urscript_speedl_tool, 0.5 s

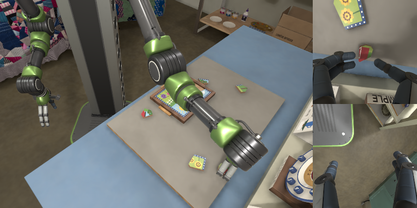R -522 851 633, 3 97 -24, 8 -24 -97, 126, tips 0 -75 146, 12 74 147, -12 74 147. L 274 639 275, 0 100 0, 63 0 77, 38, tips 0 28 129, 12 -28 131, -12 -27 131. Base. Camera 1496, 4 76 65, 100 -5 0

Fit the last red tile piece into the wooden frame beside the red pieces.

speedl(in_tool([0.000, 0.000, 0.000, 0.00, 0.00, 0.00]), a=5) # right
rq_move(0) # right
set_thumb([0.000, 0.000, 0.000]) # right
set_index([0.000, 0.000, 0.000]) # right
set_middle([0.000, 0.000, 0.000]) # right
speedl(in_tool([0.002, 0.001, 0.053, 0.00, 0.01, -0.03]), a=5) # left
rq_move(191) # left
set_thumb([0.000, -0.006, 0.001]) # left
set_index([0.000, 0.005, -0.001]) # left
set_middle([0.000, 0.006, -0.002]) # left
set_base([0.000, 0.000, 0.000])
